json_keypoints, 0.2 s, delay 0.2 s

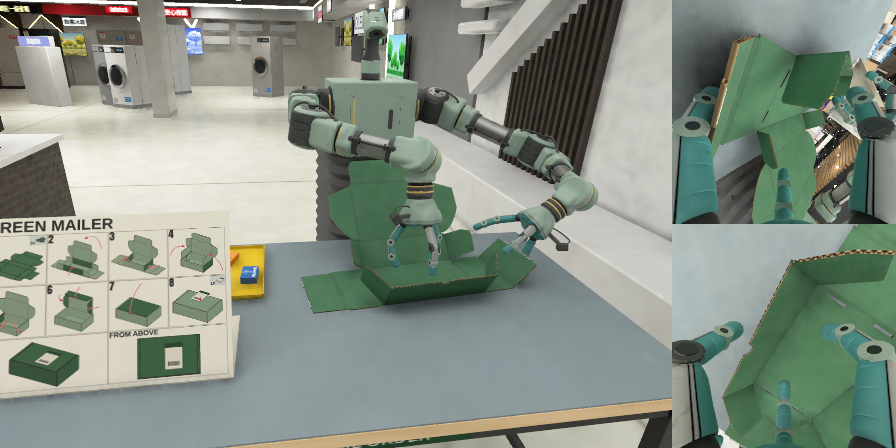R 628 -27 97, 23 1 -97, -97 -5 -23, 97, tips 0 -59 147, 47 27 147, -48 28 147. L 554 217 79, 0 -81 -59, 86 -29 41, 142, tips 0 82 147, 70 -41 147, -71 -41 147. Base. Camera 1437 -387 553, -90 18 -39, 19 98 2
{"right": {"points": [600.5, -28.0, 214.0, 684.8, -23.6, 110.7, 571.5, -30.0, 83.8], "thumb": [0.0, -59.0, 146.6], "index": [47.1, 27.2, 146.6], "middle": [-48.2, 27.7, 146.5]}, "left": {"points": [553.4, 314.0, 148.7, 623.8, 192.9, 111.7, 483.7, 240.3, 45.4], "thumb": [0.0, 82.1, 146.6], "index": [70.5, -40.7, 146.8], "middle": [-71.1, -41.1, 146.7]}, "base": [0.0, 0.0, 0.000]}

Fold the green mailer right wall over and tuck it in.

{"right": {"points": [601.7, -26.8, 183.9, 680.8, -22.9, 81.2, 586.3, -28.3, 55.2], "thumb": [0.0, -53.7, 146.7], "index": [44.8, 25.6, 146.7], "middle": [-45.1, 26.4, 146.5]}, "left": {"points": [552.8, 313.6, 145.2, 622.8, 192.5, 107.7, 482.4, 240.2, 42.2], "index": [78.5, -45.7, 142.8], "middle": [-71.1, -40.6, 146.3]}, "base": [0.1, 0.1, 0.000]}
